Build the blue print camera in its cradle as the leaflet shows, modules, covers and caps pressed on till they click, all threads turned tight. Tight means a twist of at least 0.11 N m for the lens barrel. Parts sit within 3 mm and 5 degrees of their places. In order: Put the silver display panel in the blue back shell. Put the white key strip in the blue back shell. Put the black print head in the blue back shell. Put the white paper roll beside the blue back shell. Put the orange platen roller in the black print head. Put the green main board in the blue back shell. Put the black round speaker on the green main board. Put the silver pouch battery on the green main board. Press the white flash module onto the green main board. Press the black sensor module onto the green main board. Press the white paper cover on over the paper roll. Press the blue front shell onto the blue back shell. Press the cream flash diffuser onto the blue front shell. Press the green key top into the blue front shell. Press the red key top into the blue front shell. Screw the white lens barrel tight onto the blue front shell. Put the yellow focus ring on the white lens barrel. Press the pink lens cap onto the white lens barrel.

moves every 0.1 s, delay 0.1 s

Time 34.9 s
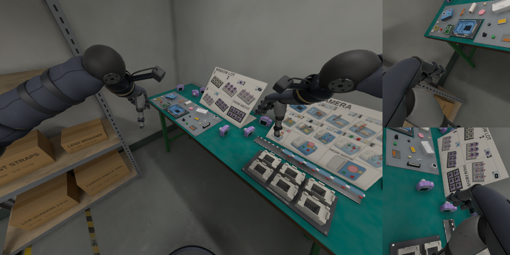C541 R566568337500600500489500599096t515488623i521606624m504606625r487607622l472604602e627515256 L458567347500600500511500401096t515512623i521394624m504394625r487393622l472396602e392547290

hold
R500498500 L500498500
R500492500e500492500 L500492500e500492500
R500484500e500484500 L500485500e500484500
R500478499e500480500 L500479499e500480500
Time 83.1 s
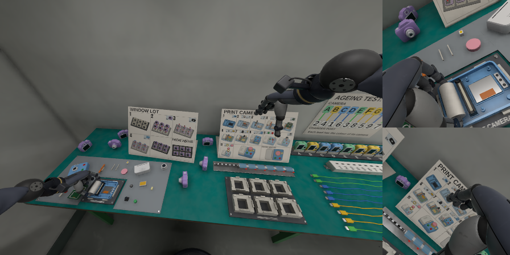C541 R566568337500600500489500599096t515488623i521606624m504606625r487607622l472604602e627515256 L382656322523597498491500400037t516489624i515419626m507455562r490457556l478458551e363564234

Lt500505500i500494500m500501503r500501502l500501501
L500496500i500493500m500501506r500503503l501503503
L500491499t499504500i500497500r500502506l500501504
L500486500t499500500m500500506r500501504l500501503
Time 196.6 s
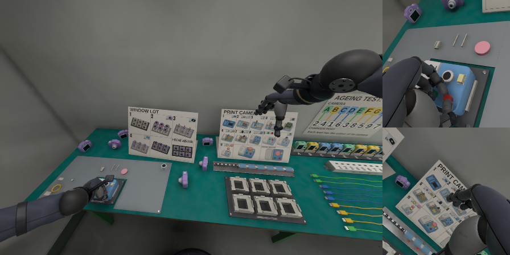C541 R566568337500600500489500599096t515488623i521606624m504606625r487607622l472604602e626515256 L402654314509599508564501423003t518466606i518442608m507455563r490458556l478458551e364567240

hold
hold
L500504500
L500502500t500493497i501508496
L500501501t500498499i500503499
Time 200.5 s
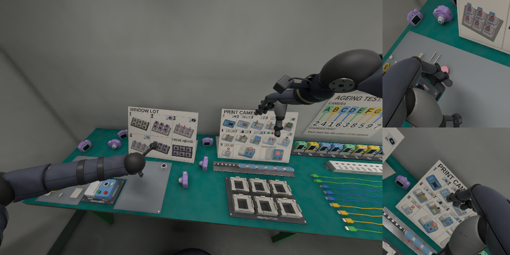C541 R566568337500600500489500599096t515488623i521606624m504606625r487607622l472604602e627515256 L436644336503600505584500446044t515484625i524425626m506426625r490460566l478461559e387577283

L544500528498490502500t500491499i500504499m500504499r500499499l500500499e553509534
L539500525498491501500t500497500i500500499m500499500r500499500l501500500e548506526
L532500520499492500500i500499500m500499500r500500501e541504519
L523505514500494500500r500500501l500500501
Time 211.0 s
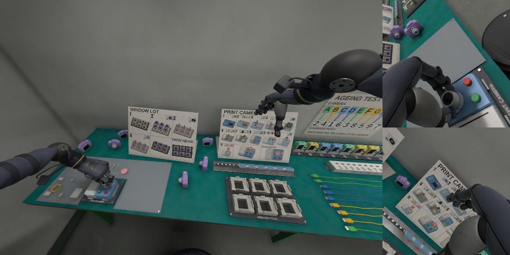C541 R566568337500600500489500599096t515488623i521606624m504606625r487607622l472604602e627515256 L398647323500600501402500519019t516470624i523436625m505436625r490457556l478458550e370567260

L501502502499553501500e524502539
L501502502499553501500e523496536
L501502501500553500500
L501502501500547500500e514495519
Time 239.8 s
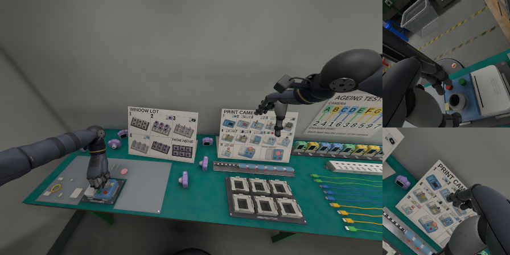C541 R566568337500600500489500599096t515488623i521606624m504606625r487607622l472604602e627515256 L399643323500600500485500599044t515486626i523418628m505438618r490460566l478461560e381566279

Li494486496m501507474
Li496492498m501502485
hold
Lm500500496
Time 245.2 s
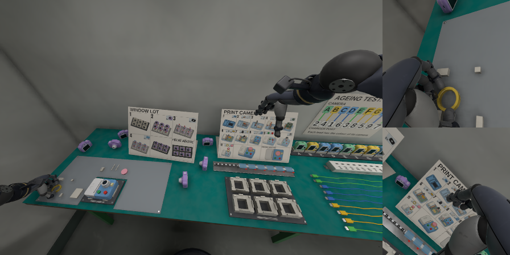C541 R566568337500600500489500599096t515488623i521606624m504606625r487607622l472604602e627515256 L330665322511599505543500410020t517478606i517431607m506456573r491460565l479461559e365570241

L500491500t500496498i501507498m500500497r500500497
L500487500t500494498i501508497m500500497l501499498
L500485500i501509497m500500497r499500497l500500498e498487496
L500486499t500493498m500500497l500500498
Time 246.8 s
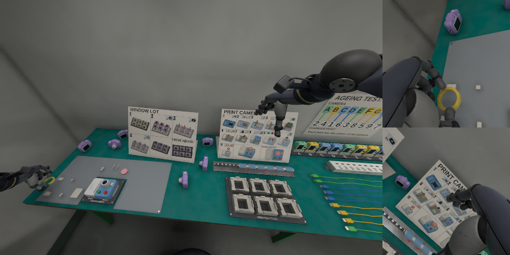C541 R566568337500600500489500599096t515488623i521606624m504606625r487607622l472604602e627515256 L337644322511599505543500410020t517478607i517431608m506455563r490458556l478458551e362559230

L556499501
L559500500
L559500500
L558500500
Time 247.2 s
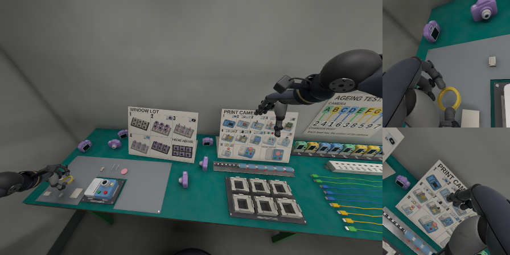C541 R566568337500600500489500599096t515488623i521606624m504606625r487607622l472604602e627515256 L361643323511599505543500410020t517478607i517431608m506455563r490458556l478458551e362558226

R499500500 L557500501
L554501501
L547501501e501503520
L536504501e501501519
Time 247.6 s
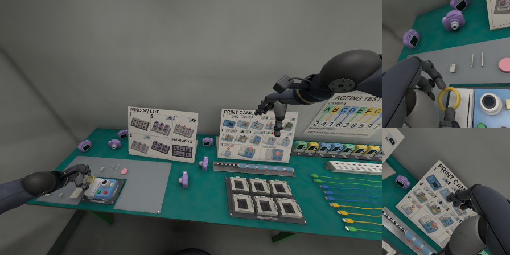C541 R566568337500600500489500599096t515488623i521606624m504606625r487607622l472604602e627514256 L386643323511599505543500410020t517478607i517431608m506455563r490458556l478458551e362560231

L524506500
R501500500 L513509500
L505508500
L501504500
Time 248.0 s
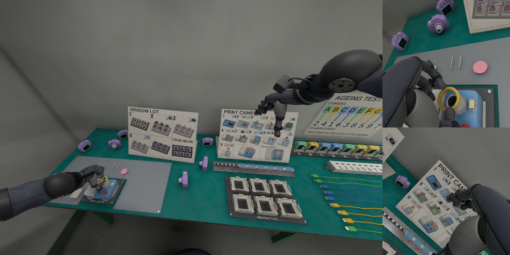C541 R566568337500600500489500599096t515488623i521606624m504606625r487607622l472604602e627514256 L398645323511599505543500410020t517478607i517431608m506455563r490458556l478458551e363561238

hold
hold
L499502499
L498504499
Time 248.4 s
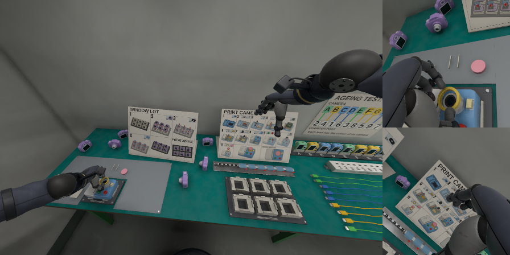C541 R566568337500600500489500599096t515488623i521606624m504606625r487607622l472604602e627515256 L398646323511599505543500410020t517478607i517431608m506455563r490458556l478458551e363561238

L499505500
L500507500
L500508500
L500508500
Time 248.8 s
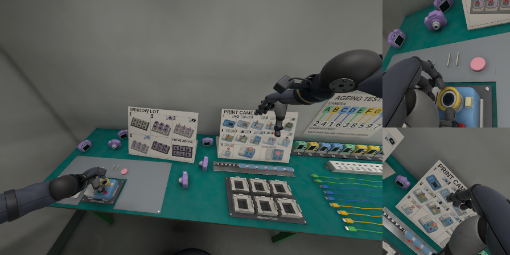C541 R566568337500600500489500599096t515488623i521606624m504606625r487607622l472604602e627515256 L398649323511599505543500410020t517478607i517431608m506455563r490458556l478458551e363562239

L500506500
L500504500
hold
hold
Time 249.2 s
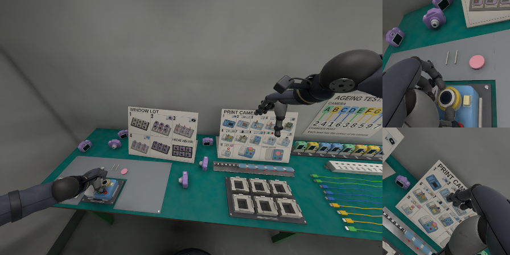C541 R566568337500600500489500599096t515488623i521606624m504606625r487607622l472604602e627515256 L398651323511599506543500410020t517478607i517431608m506455563r490458556l478458551e363563240

hold
L500501500t500496498i500505498
L500500500t500500501i500501500
Lt500502500i500498500
Lt499503500i500497500
Lt499505500i500495500
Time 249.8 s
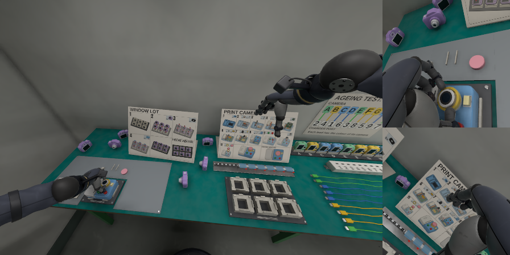C541 R566568337500600500489500599096t515488623i521606624m504606625r487607622l472604602e627515256 L398651323511599505543500410020t517478608i517431608m506455563r490458556l478458551e363563240

L500499500t500502500i500495500m500501505r500502503l500500502
L500495500t500500499i499497499m500500506r500502506l501502505
L500492500m500500506r500500505l501503506
R499500500 L500493499m500500506r500500503l500501503
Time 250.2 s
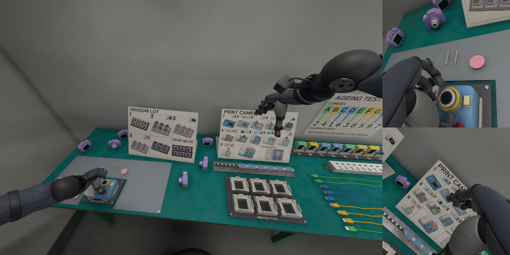C541 R566568337500600500489500599096t515488623i521606624m504606625r487607622l472604602e627515256 L398650323511599505543500410026t516482607i517425608m506456567r490460559l478458553e363562240

L500494499m500501506r500500505l500501504
L500493501t500497499i500503499m500501503r500501504
R501499499 L501492504t500499500i500500501m500500502l501501503
L505493511t500497500i500503500m500499500l501500500
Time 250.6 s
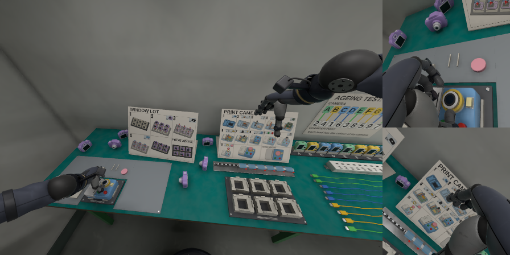C541 R566568337500600500489500599096t515488623i521606624m504606625r487607622l472604602e627514256 L398647323511599505543500410025t516480606i516426607m506457574r490460565l478461558e363562238

R500500500 L509495519t500501500i500500501m500500501l500500501
R500501501 L512498530
L515501537t500501500i500499500
L515504536e512502539
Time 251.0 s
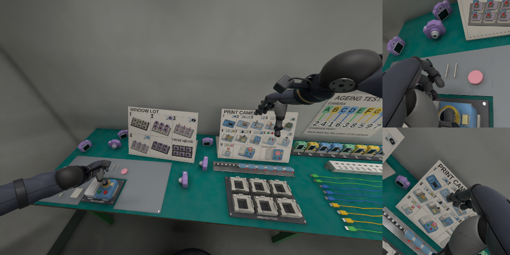C541 R566568337500600500489500599096t515488623i521606624m504606625r487607622l472604602e627514256 L401645331511599505543500410023t516480606i517427608m506456574r490460566l478461560e365563246

L513507530e512503533
L509515520e510508523
L505523510e508512515
L502522504e506510510
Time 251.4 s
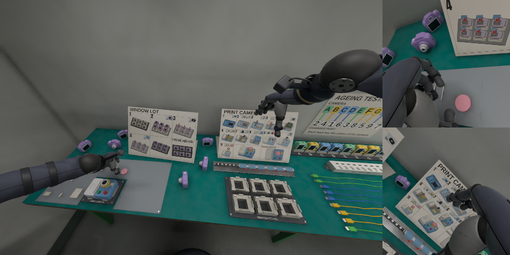C541 R566568337500600500489500599096t515488623i521606624m504606625r487607622l472604602e627515255 L407649344511599505543500410023t516480606i517427608m506457574r490460566l478461560e370565260

L501517502
L500510500
hold
hold
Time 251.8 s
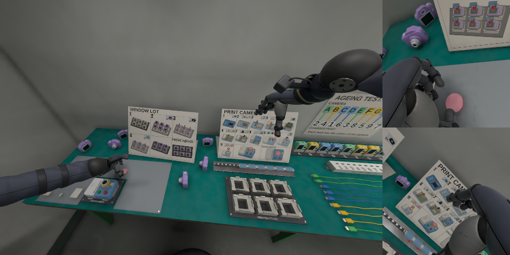C541 R566568337500600500489500599096t515488623i521606624m504606625r487607622l472604602e627514256 L407657346511599505543500410023t516480606i517427608m506457574r490460566l478461560e372568264

hold
L499508500
L499515500
L500515500
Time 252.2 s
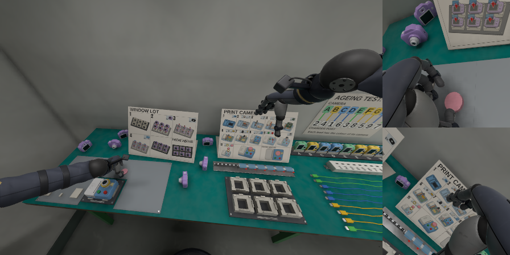C541 R566568337500600500489500599096t515488623i521606624m504606625r487607622l472604602e627514256 L407659346511599505543500410023t516480606i517427608m506457574r490460566l478461560e372569264

L500512500
L500508500
L500504500
L500502500
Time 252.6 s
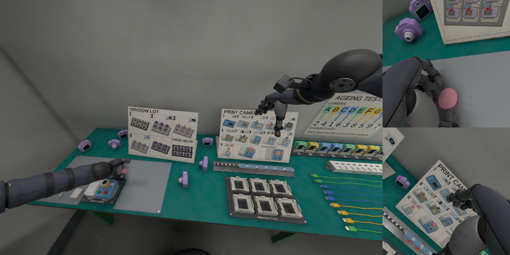C541 R566568337500600500489500599096t515488623i521606624m504606625r487607622l472604602e627514256 L407664346511599505543500410023t516480606i517427608m506457574r490460566l478461560e373572265

hold
hold
Lt501496500i501504500
Lt501495500i501505500
hold
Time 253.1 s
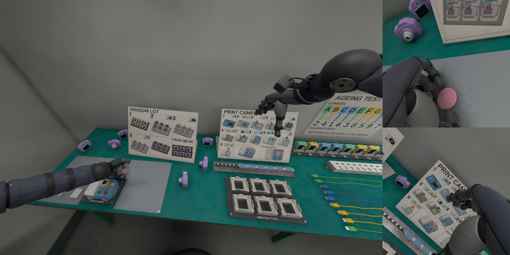C541 R566568337500600500489500599096t515488623i521606624m504606625r487607622l472604602e627514256 L407664346511599505543500410023t516479606i517427608m506457574r490460566l478461560e373572265

Lt500497500i500505500
Li500505500
Lt500501499i500502499l501500499
Lt500497498i501505497m500500497r500499498l501500498
Lt500492497i501507496r500500497l501500497
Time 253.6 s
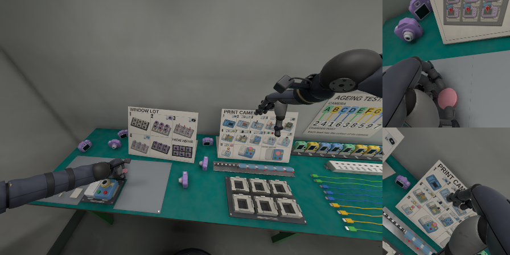C541 R566568337500600500489500599096t515488623i521606624m504606625r487607622l472604602e627514256 L407664346511599505543500410017t517476607i517432608m506457574r490460566l478461560e373572265

Li501508497m500500497
L500498500t501490497i502510497m500500497r500500497l501500497
L500496500m500500497r500500497
L500492500i502510496m500500497l500500498
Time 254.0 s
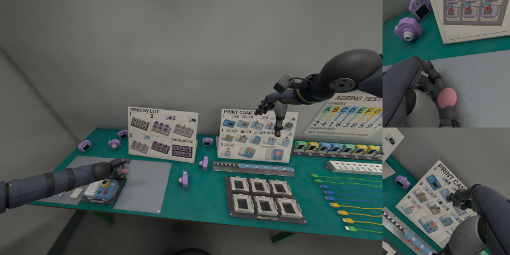C541 R566568337500600500489500599096t515488623i521606624m504606625r487607622l472604602e627514256 L407664346511599505543500410017t517476607i517432608m506457571r491460562l479461557e373572265

L500488500m500500497r499500497l500500498
L500485500
L500485500m500500497r500499497l500499498
L500490500
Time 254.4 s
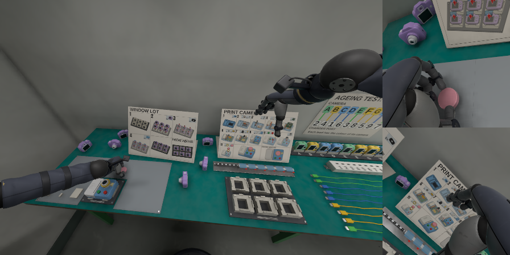C541 R566568337500600500489500599096t515488623i521606624m504606625r487607622l472604602e627514256 L407659346511599505543500410017t517476607i518432608m506456567r490460559l479461554e372570264

Lm500500497r500499498l500499498
hold
hold
L500491500m500499499r499498499l500499499
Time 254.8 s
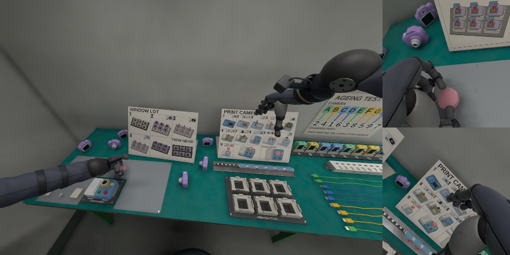C541 R566568337500600500489500599096t515488623i521606624m504606625r487607622l472604602e627514256 L407657346511599505543500410017t517476607i518432608m506456564r490459557l479459552e371569263

L500482499e497487498
L498474496e494484492
L496471490
L492477480
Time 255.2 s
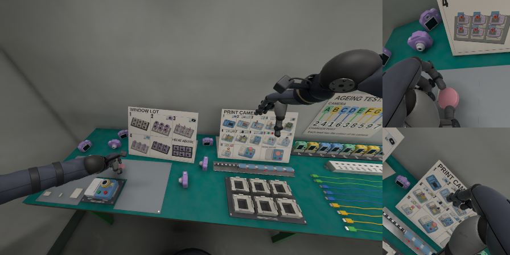C541 R566568337500600500489500599096t515488623i521606624m504606625r487607622l472604602e627514256 L407650345511599505543500410017t517476607i518432608m506456563r490457556l478458551e370565261

L488487471
L485495464
L485499463
L488503469
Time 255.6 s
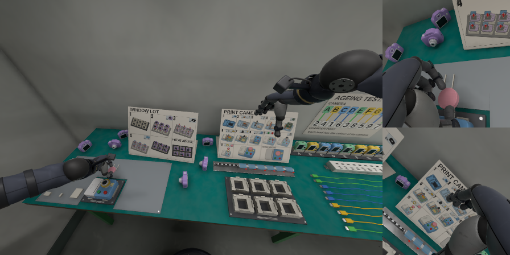C541 R566568337500600500489500599096t515488623i521606624m504606625r487607622l472604602e627515256 L402643333511599506543500410017t517476607i518432608m506455563r490457556l478458551e365562247

L492506479
L496508489
L498508496
L499505499500501500500
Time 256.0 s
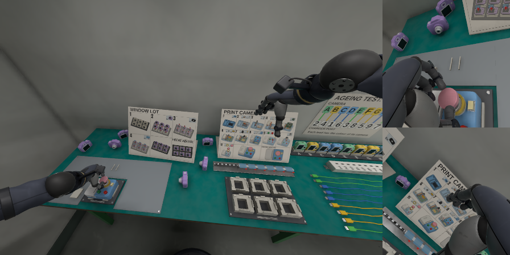C541 R566568337500600500489500599096t515488623i521606624m504606625r487607622l472604602e627515256 L398645323511599505543500410017t517476607i518432608m506455563r490457556l478458551e363561238

hold
hold
hold
hold
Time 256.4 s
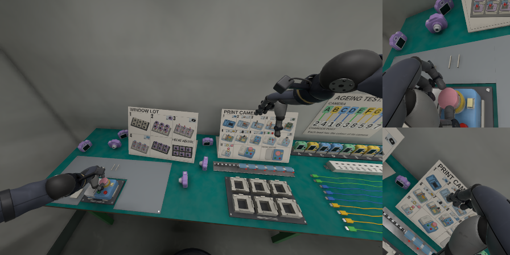C541 R566568337500600500489500599096t515488623i521606624m504606625r487607622l472604602e627515256 L398646323511599505542500409017t517476607i518432608m506455563r490457556l478458551e363561237

hold
hold
L501499501
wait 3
L500502499
